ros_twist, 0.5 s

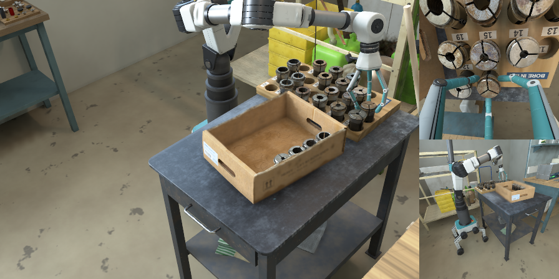R 733 29 857, 20 -11 -97, 56 83 2, 53, tips 0 -32 198, 26 15 199, -32 17 200. Base. Camera 1325 -1201 1771, -60 50 -62, 68 73 -8

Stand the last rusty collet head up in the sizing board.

twist: {linear: {x: -0.007, y: -0.069, z: 0.147}, angular: {x: 0.01, y: 0.00, z: 0.14}}
gripper: {position: 0.066}
thumb: {thumb_x: 0.000, thumb_y: -0.013, thumb_z: 0.001}
index: {index_x: 0.018, index_y: 0.009, index_z: 0.002}
middle: {middle_x: -0.011, middle_y: 0.008, middle_z: 0.001}
cmd_vel: {linear: {x: 0.000, y: 0.000}, angular: {z: 0.000}}
